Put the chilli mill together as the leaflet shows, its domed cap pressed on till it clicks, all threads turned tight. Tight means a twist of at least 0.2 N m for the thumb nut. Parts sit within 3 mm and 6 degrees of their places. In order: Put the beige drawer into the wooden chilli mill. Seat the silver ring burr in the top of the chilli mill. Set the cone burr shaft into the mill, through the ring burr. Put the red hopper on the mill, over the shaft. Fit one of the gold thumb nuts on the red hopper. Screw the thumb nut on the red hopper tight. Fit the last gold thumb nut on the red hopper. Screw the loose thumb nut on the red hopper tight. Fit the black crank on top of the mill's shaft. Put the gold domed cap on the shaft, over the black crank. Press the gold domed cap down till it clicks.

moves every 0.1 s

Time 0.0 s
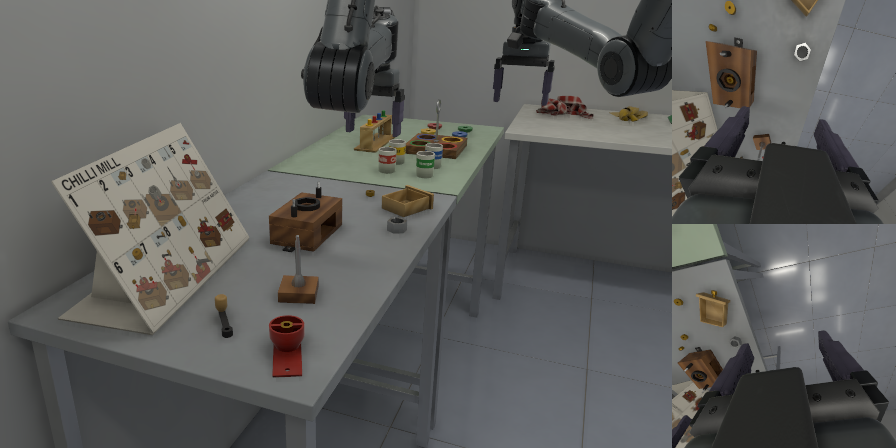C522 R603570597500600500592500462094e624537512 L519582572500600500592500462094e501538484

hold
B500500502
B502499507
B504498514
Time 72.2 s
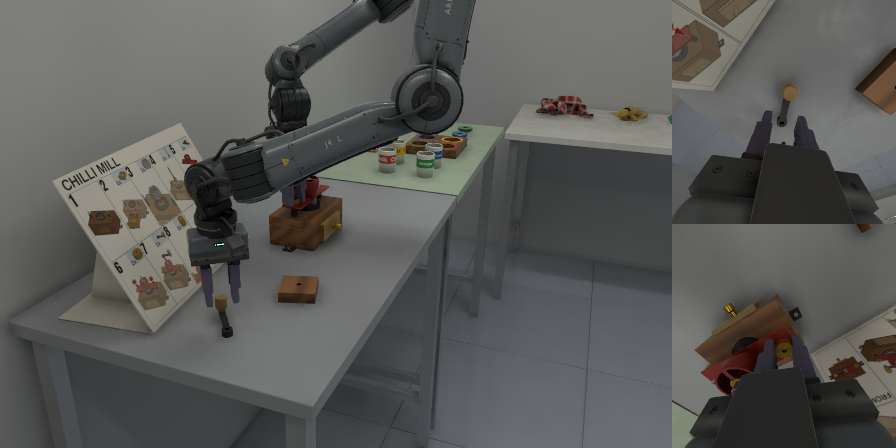C522 R476620568500600500425500433024e528514607 L450633481500600500595500531034e533545478

R499500501500557500500
R499500501500558500500
R499500501500558500500
R499500501500557500500
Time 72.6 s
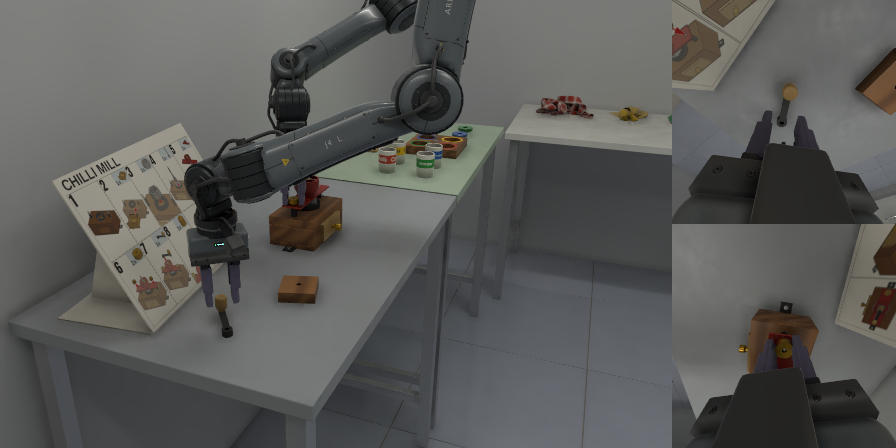C522 R476620568500600500400500504024e532520607 L450633481500600500595500531034e533545478

R499500501500557500500
R499500501500558500500
R499500501500558500500
R499500501500557500500
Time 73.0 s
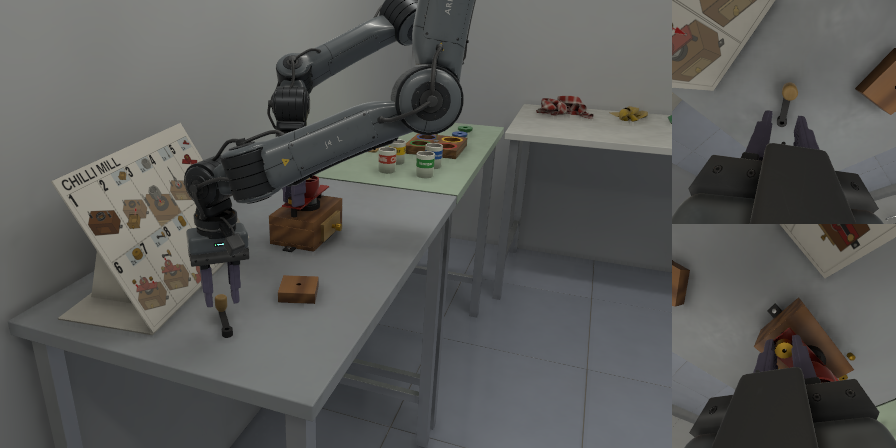C522 R476620568500600500448500586024e539526607 L450633481500600500595500531034e533545478

R499500500500557500500
R499500500500557500500e517513494
R499500500500558500500
R499500500500558500500
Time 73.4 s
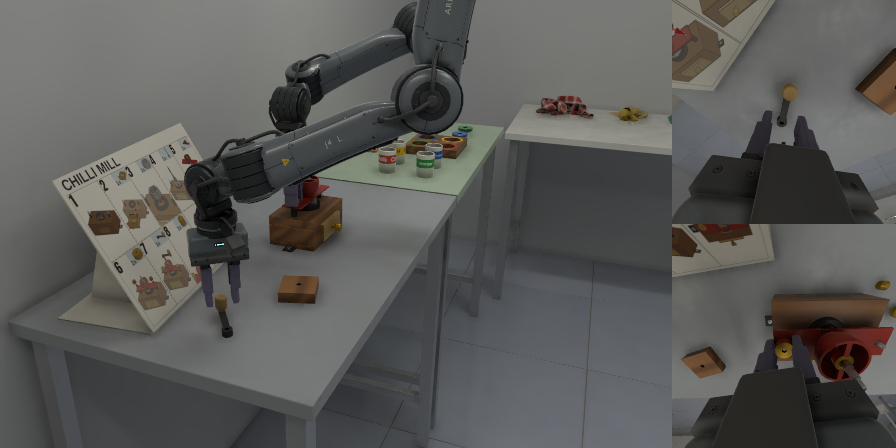C522 R476620568500600500522500598024e546532604 L450633481500600500595500531034e533545478

R499500501500557501500
R499500501500557501500e516510491
R499500501500558500500e507504495
R499500501500558500500e501501499
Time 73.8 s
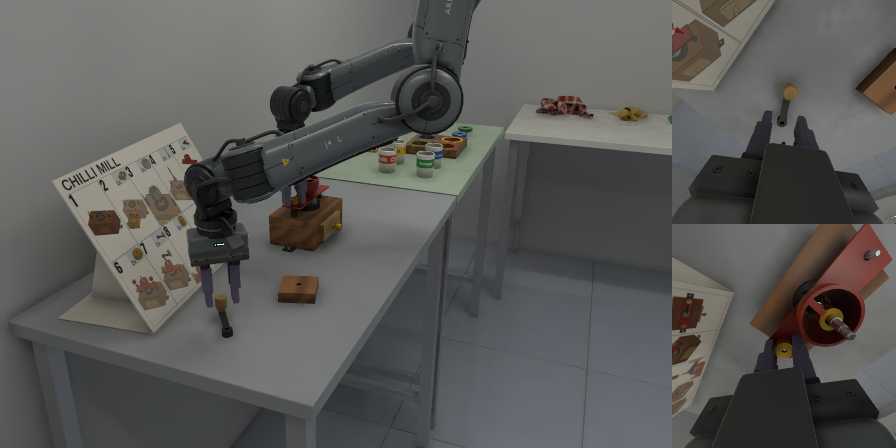C522 R476620568500600500594500535024e553536600 L450633481500600500595500531034e533545478

R499500501500557500500e500500500
R499500501500554500510e499499501
R499500501500536500509
R499500501501516500500e499499501
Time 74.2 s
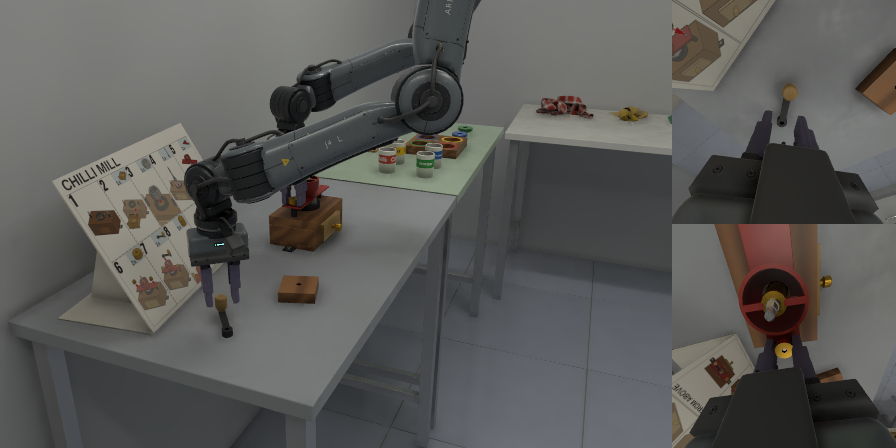C522 R476620568500600499593500462024e553536600 L450633481500600500595500531034e533545478

R499500501501505500500
hold
hold
hold
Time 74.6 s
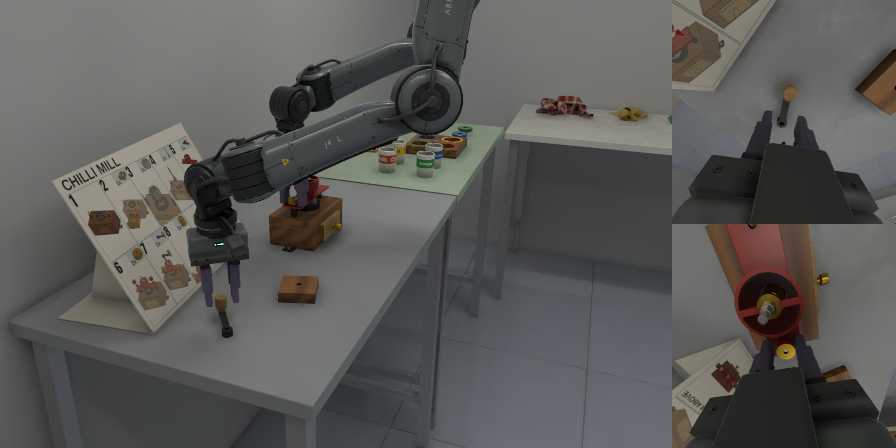C522 R476620569500600500591500458033e553536600 L450633482500600500595500531034e533545478

hold
hold
R500500499500476501500e501500501
R500500499500453501500
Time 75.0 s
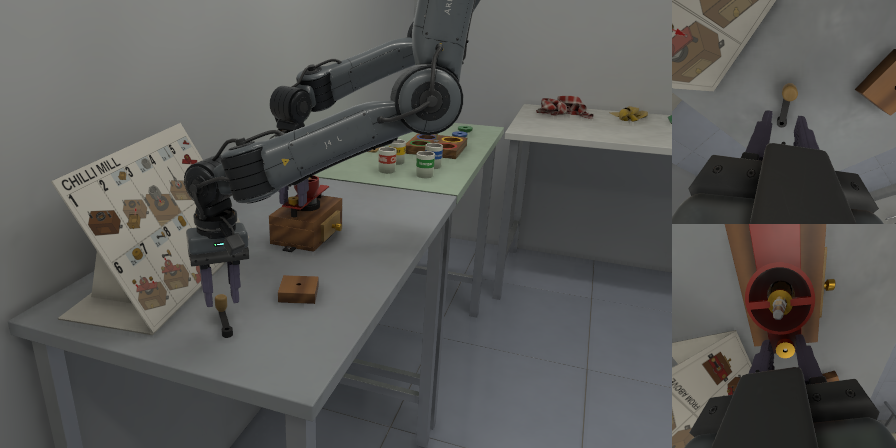C522 R475620568500600500596500472033e553536600 L450633482500600500595500531034e533545478

R500500500500446500500
R499499501500445499500
R500500500500445499500
R500500500500445500500
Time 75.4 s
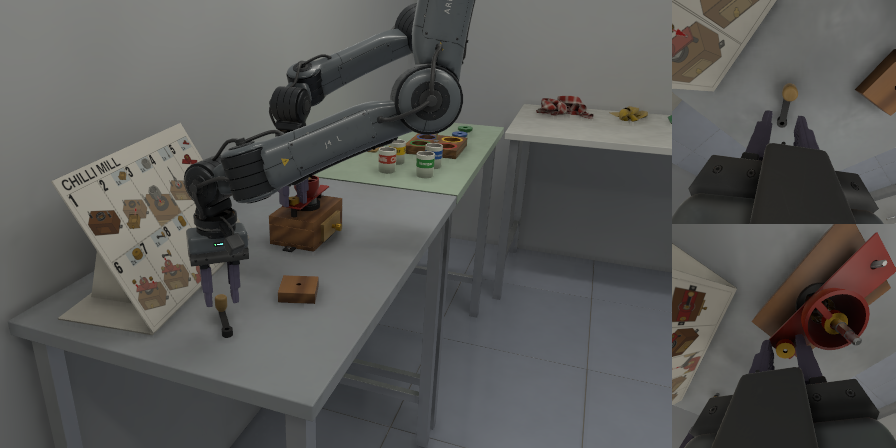C522 R475620568499600500579500561033e546532604 L450633481500600500595500531034e533545478

R501500500500445500500
R500500500500445499500
R500500500500445499500e479483504
R500499500500445500500
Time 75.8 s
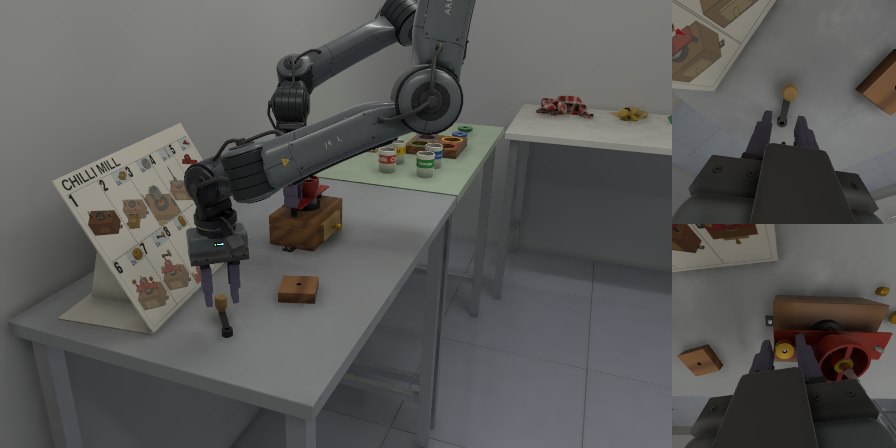C522 R475620568499600500507500600033e538526607 L450633481500600500595500531034e533545478

R500500500500445500500
R500500500500446499500
R500499499500446499500
R500500500500445500500
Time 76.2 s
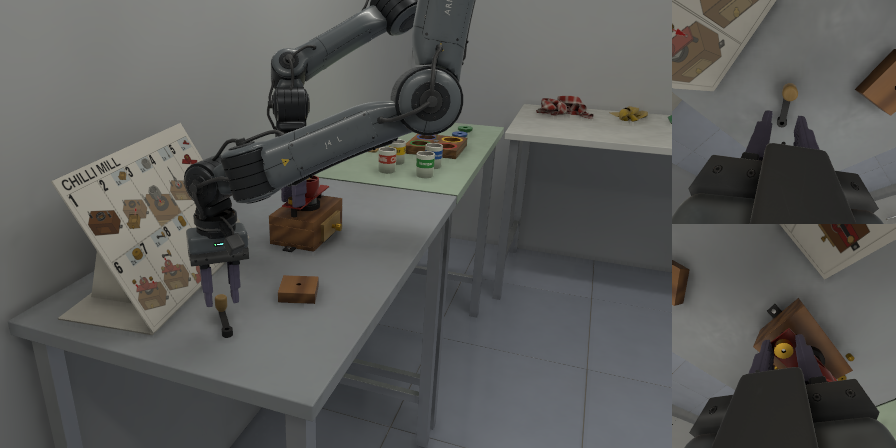C522 R475620568500600500438500579033e532520607 L450633482500600500595500531034e533545478

R500500500500445500500
R500500500500445500500
R499499500500445500500
R500500500500445500500
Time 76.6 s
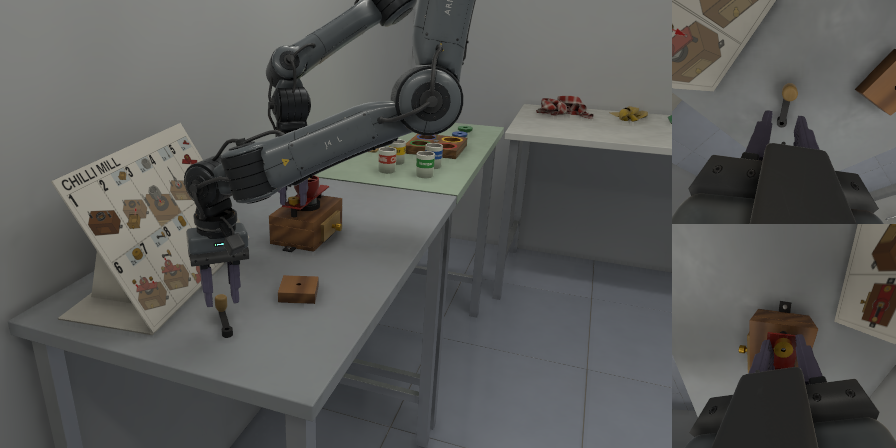C522 R475620569500600500400500496033e528515607 L450633482500600500595500531034e533545478

R500500499500445500500e490486497
R500500500500445500500
R500499500500445500500
R500500500500445500500
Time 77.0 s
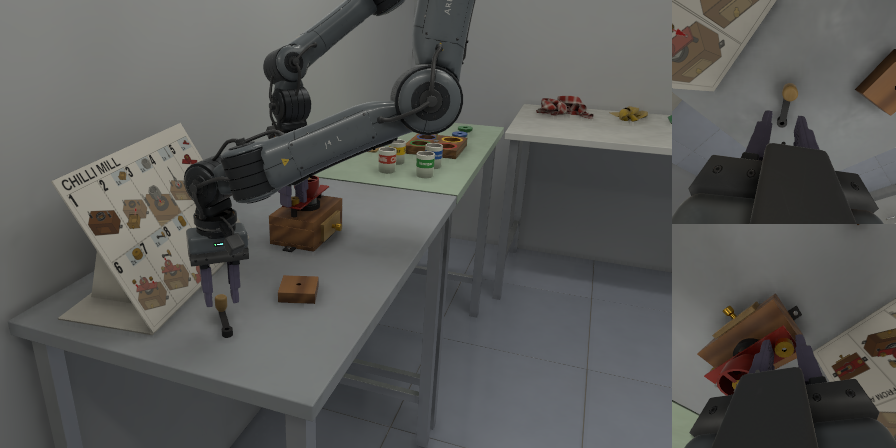C522 R476620568500600500436500423033e524510606 L450633482500600500595500531034e533545478

R500500500500445500500
R500500500500445500500
R500500499500445500500e496493497
R500500500500448500467e498497499
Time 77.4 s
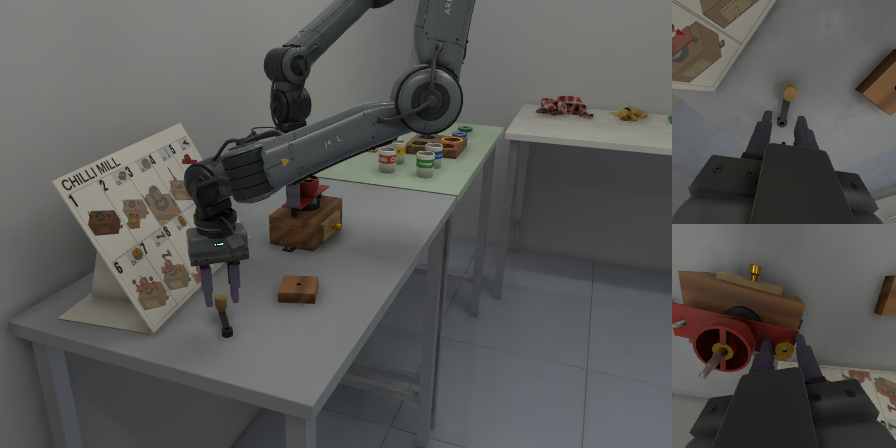C522 R476620568500600500505500400033e522506605 L450633482500600500595500531034e533545478

R500500500500465500500
R500500500500484500500e501501501
R500500500500495500500
hold
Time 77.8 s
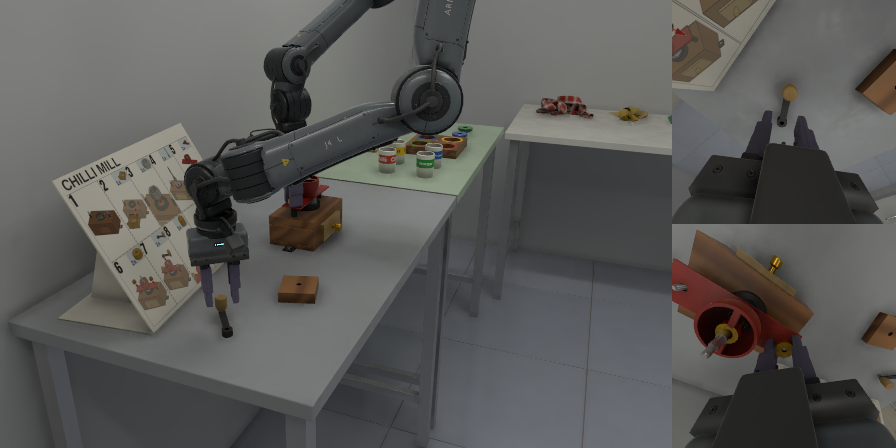C522 R476620568500600500538500407024e522506605 L450633481500600500595500531034e533545478

R500500501
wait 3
R500500501500525500500
R500500501500550500500
R500500501500558500500
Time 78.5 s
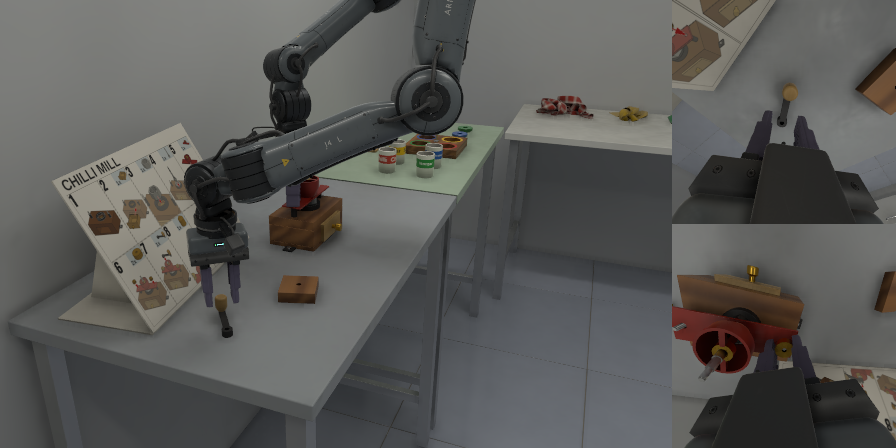C522 R476620568500600500502500400024e523508605 L450633481500600500595500531034e533546478

R500500501500558500500
R500500500500558500500
R500500500500558500500
R500500500500558500500
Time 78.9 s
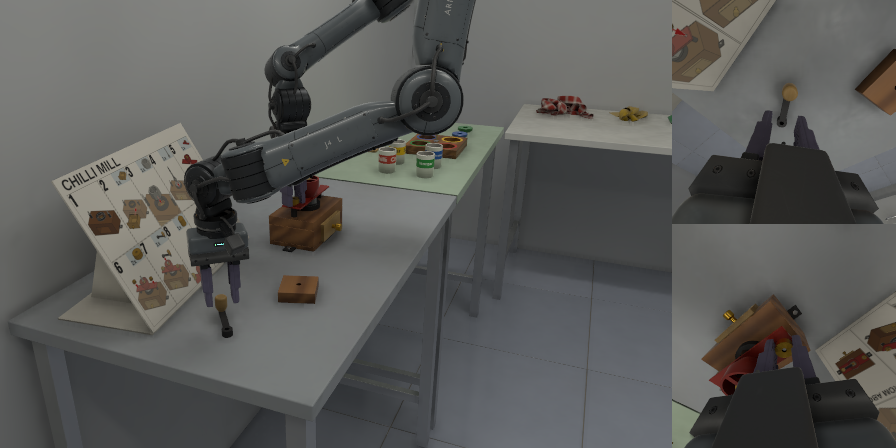C522 R476620568500600500417500444024e527513607 L450633481500600500595500531034e533545478

R500500500500559500500
R499500500500559500500
R499500500499558500500
R499500500499558500500
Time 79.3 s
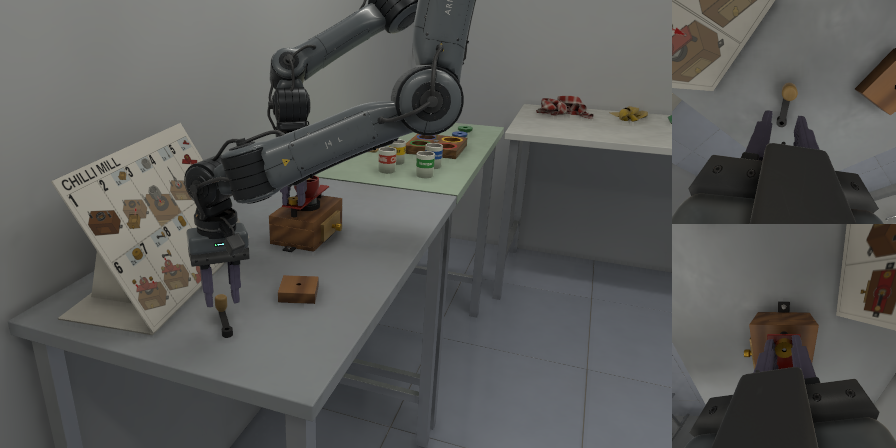C522 R476620568500600500402500519024e531519607 L450633481500600500595500531034e533545478

R499500500500558500500
R499500500500559500500
R499500500500558501500
R499500500500558501500e514512498
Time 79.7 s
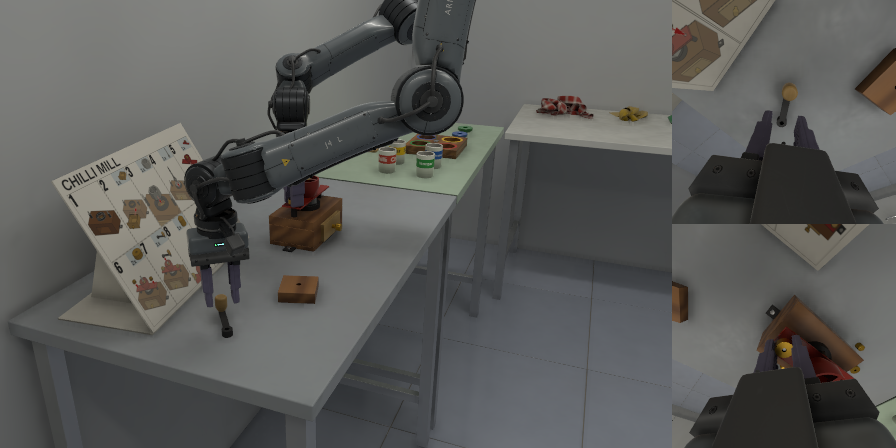C522 R476620568500600500463500593024e537525607 L450633481500600500595500531034e533545478

R498500500500559500500
R498500500500559500500
R499500501500557501500
R501500500500546501500
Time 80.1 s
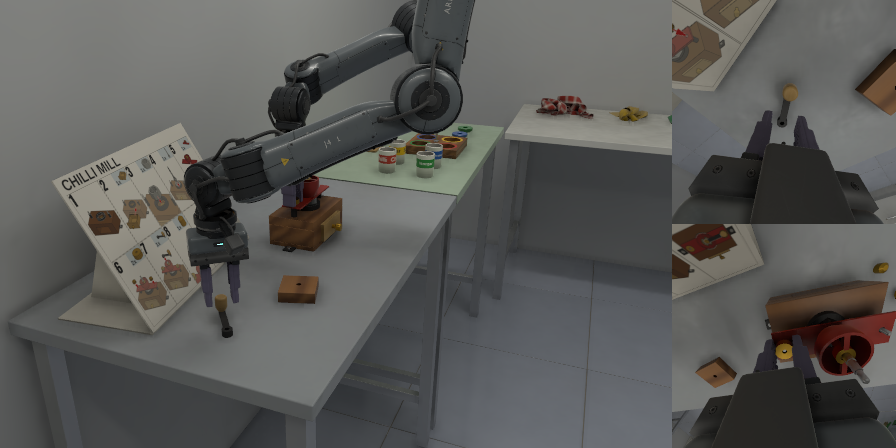C522 R475620568500600500545500589025e544530605 L450633481500600500595500531034e533545478

R501500500500536500500
R500501500500531500500
R500501500500530500500
R501501499500529501500
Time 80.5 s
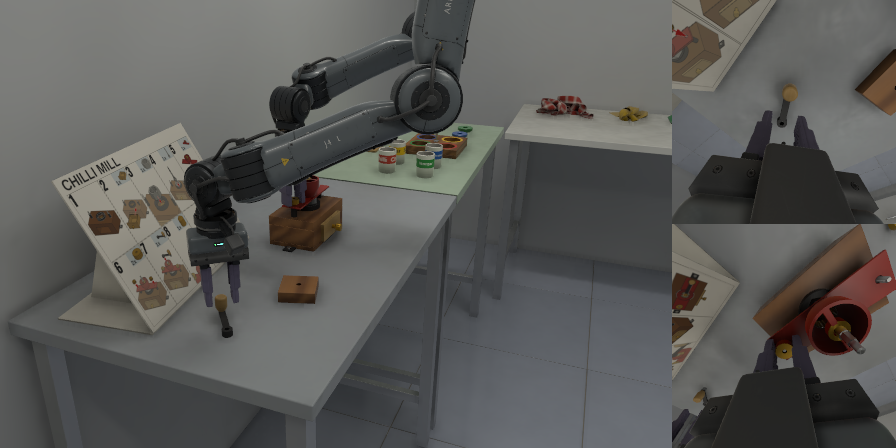C522 R475620569500600500578500563024e550534602 L450633482500600500595500531034e533545478

R500501499500530501500
R500500500500530500500e506504496
R500500499500528500500e502502499
R500500500500517500500
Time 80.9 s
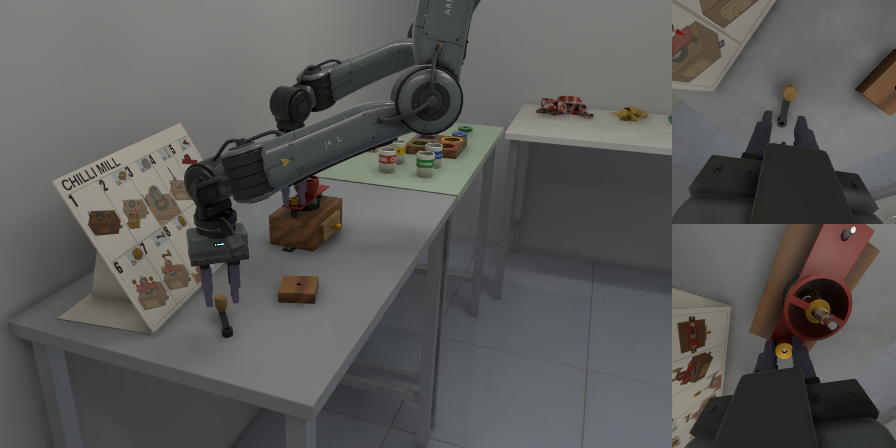C522 R476620568500600500598500520024e553536600 L450633482500600500595500531034e533545478

hold
hold
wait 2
R499500500500502500500
R499500500500509500500e500499500
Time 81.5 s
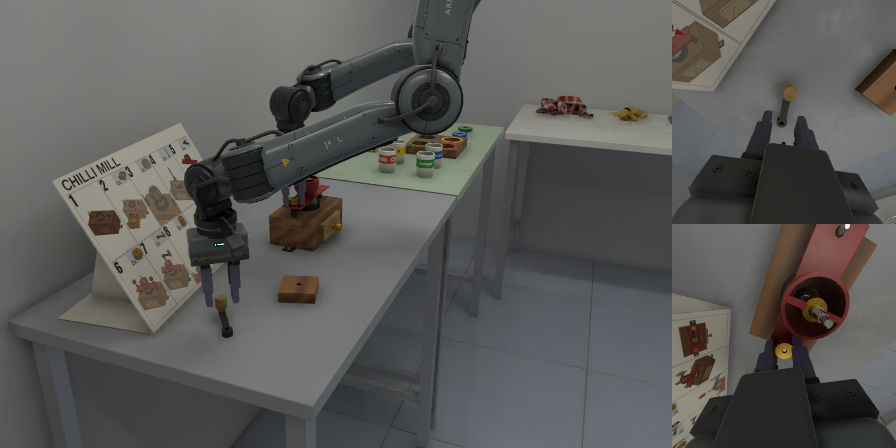C522 R476620569500600500598500519024e553536600 L450633482500600500595500531034e533545478

R499500499500517500500e500499500
R499500499500521501500e499500501
R499500499500522501500
R499500500499522500500e500500500
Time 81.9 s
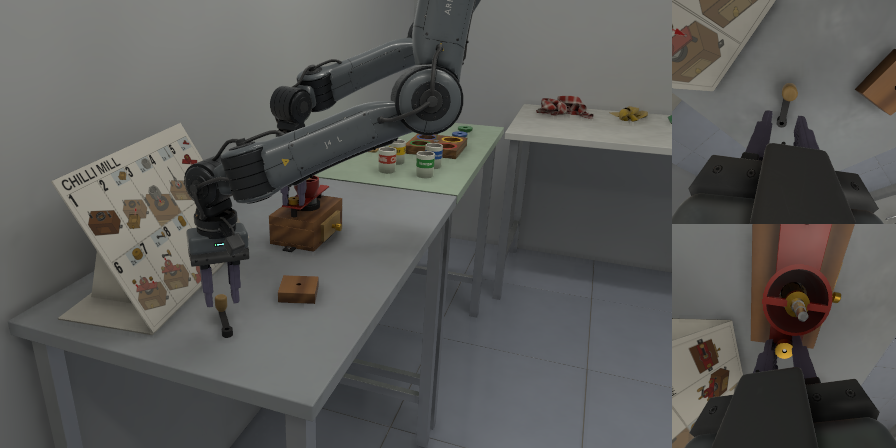C522 R476620569500600501600500491025e553536600 L450633482500600500595500531034e533545478

R499500500499520500500
R499500500500512500500
hold
hold
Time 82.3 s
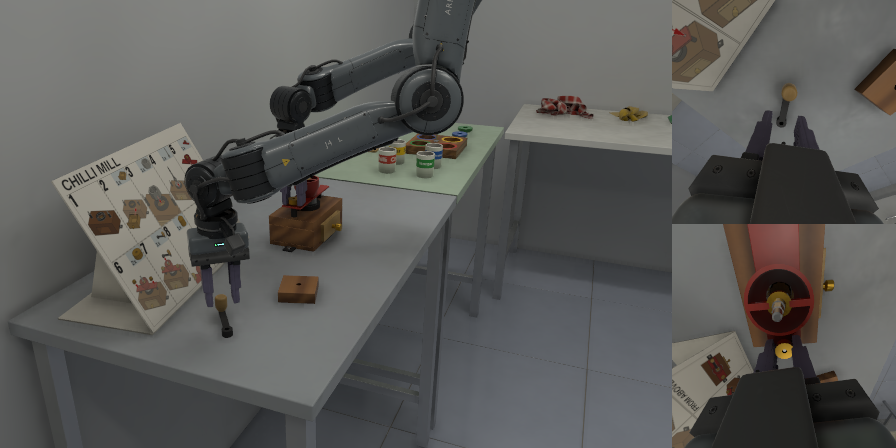C522 R476620569500600500596500472024e553536600 L450633482500600500595500531034e533545478

R499500500
hold
hold
hold
R499500500500500500514
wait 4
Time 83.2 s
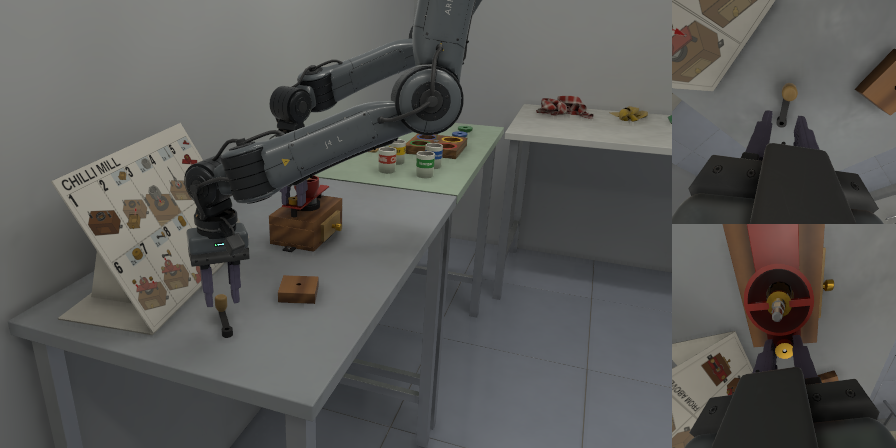C522 R476620569500600500596500472026e553536600 L450633482500600500595500531034e533545478

hold
hold
hold
R500488500500500500508
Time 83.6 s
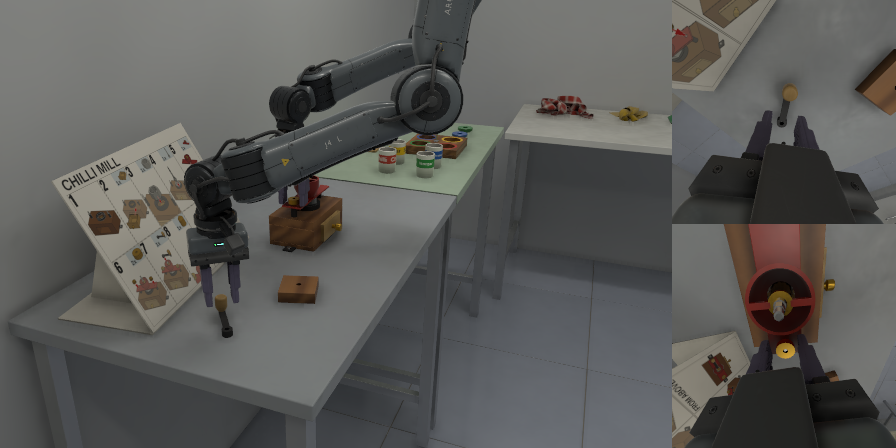C522 R476620569500600500596500472044e553536600 L450633482500600500595500531034e533545478

R504476499500499501500
R521477496500493501500
R542486496500485500500
R554493503500476499500
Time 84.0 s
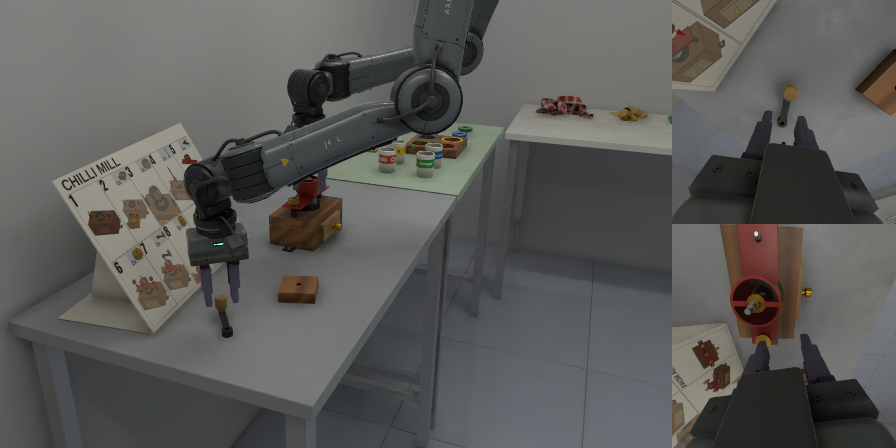C522 R488611567499600500599501487046e565542600 L450633481500600500595500531034e533545478

R555497515501469499500
R543500534501463500500
R529502550500458500500
R514503560500456499500
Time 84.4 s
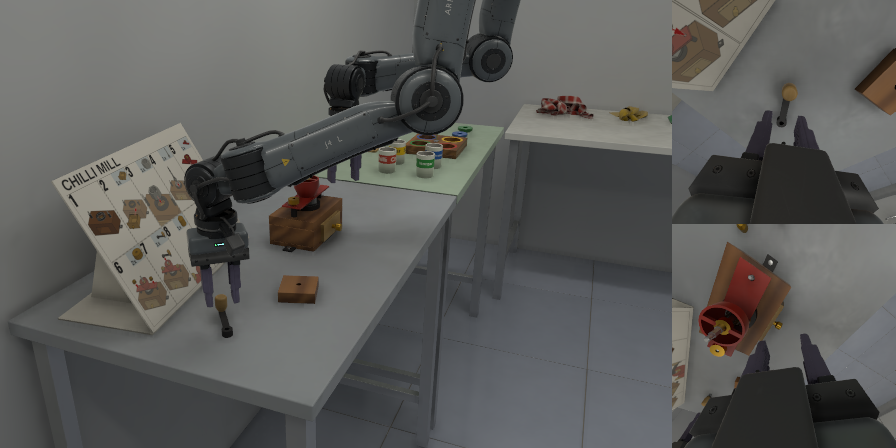C522 R503611580499600500593501536046e583546605 L450633481500600500595500531034e533545478

R502505562500456499500
R491507562501457499500e485496527
R483508560501458500500e480492535
R480511557500460500500e475486546
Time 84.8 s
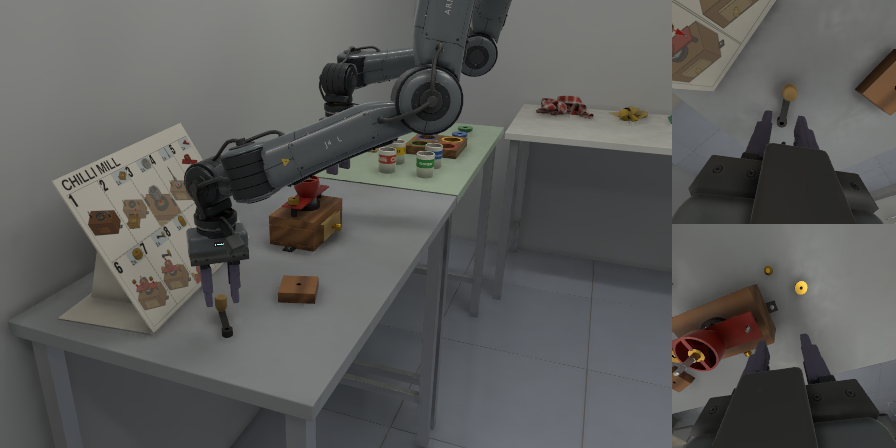C522 R499614610499600500545500589046e579545617 L450633481500600500595500531034e533545478

R480517553500463500500e474481551
R486533538500474500500
R493546519500486500500
R499543506500494500500
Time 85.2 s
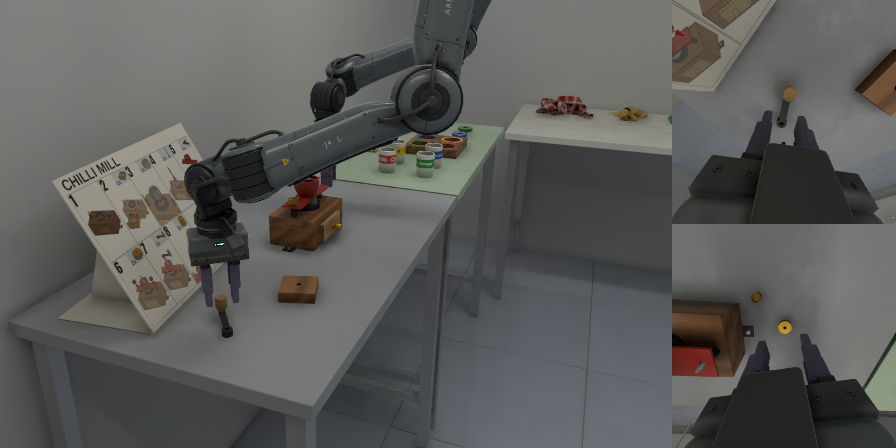C522 R494627624500600500514500599046e569538633 L450633482500600500595500531034e533545478

R499530501
R499515499
hold
hold
hold
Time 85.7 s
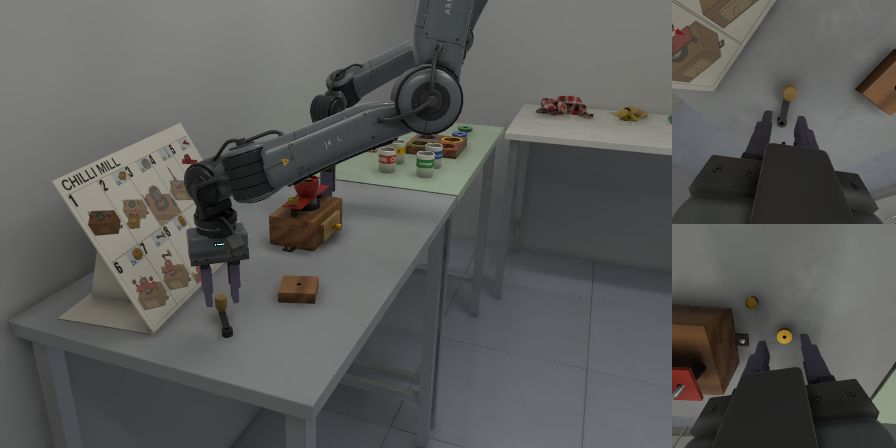C522 R494635624500600500513500599046e567537633 L450633482500600500595500531034e533545478

R501511500
R501521500
R500523500
R499519500
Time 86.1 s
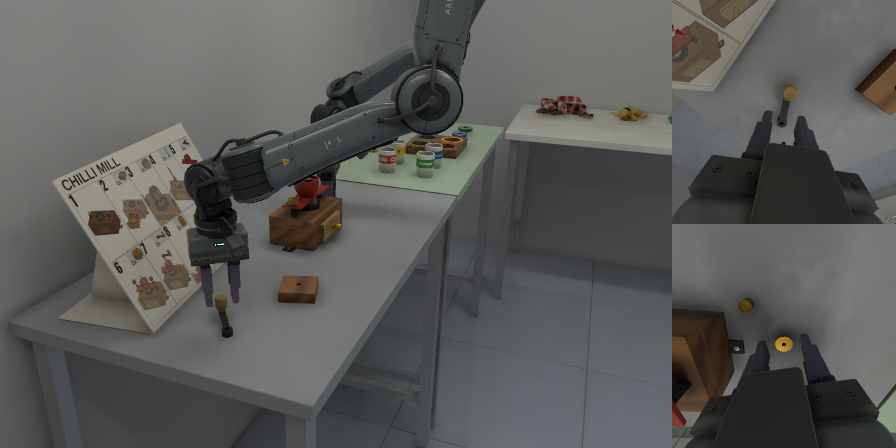C522 R494642625500600500513500599046e564536631 L450633482500600500595500531034e533545478

R500511500
hold
hold
R500500500501500500460
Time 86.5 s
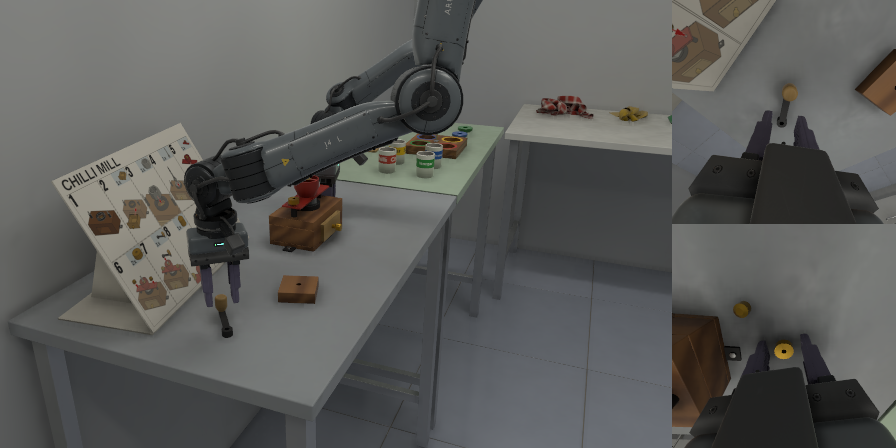C522 R494645625500600500513500599046e562536630 L450633482500600500595500531034e533545478

R500500500501500500460
R500500499500500500460
hold
hold
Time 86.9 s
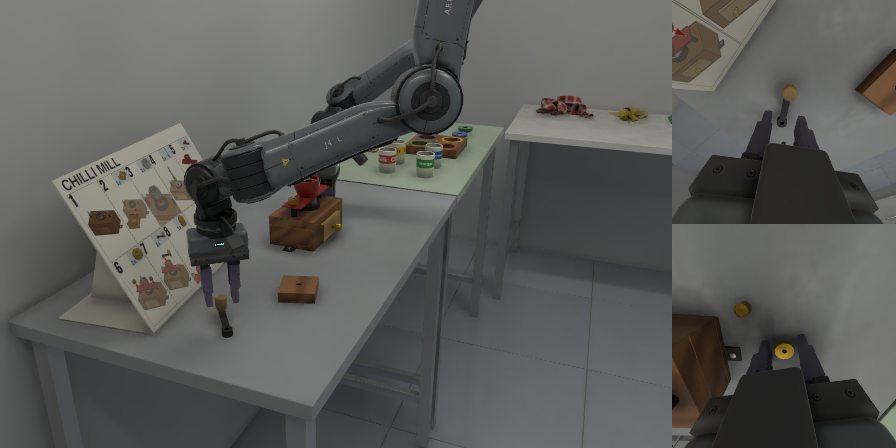C522 R494645624500600500513500599031e562536630 L450633482500600500595500531034e533545478

R500500500500500500469
hold
hold
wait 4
R500485499
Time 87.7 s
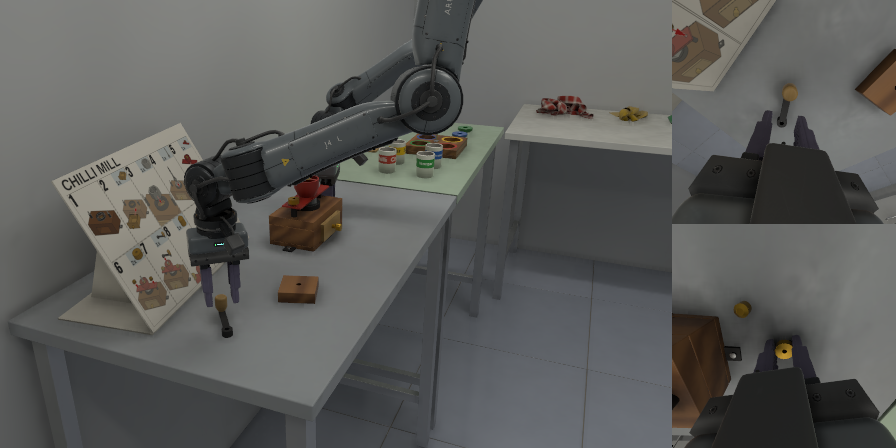C522 R494645624500600500513500599024e562536630 L450633481500600500595500531034e533545478

R500469499500499500500
R500454498499494500500
R499446493499487500500
R496453486500474500500e498497507
